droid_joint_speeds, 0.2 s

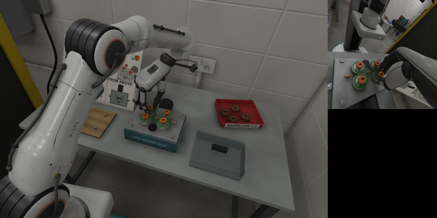R joints 22 39 74 -31 130 158, 542 -150 123, -6 3 -100, -66 75 6, 18, tips 21 44 176, 33 83 178, 9 84 178, -15 61 79, -31 60 72. Torso joints 484. Base. Camera -70 -294 699, 72 10 -68, 18 -98 4

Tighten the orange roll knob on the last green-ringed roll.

[0.03, 0.00, 0.01, 0.08, -0.03, 0.11, 0.98, 0.000, 0.000, 0.000, 0.000, 0.000, 0.000, 0.000, 0.000, 0.000, 0.000, 0.000, 0.000, 0.000, 0.000, 0.000, 0.000, 0.000, 0.000, 0.00]
